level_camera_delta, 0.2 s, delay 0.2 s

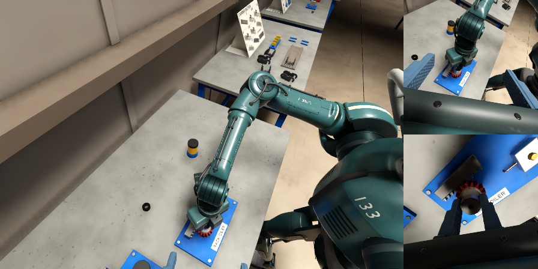R 60 659 233, 0 100 -1, 83 1 56, 29. L 40 410 73, 17 44 88, 98 -9 -15, 110. Base. Camera 736, 6 74 67, 100 -7 0

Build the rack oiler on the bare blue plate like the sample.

R500500496499609498497 L500500499 B500500500
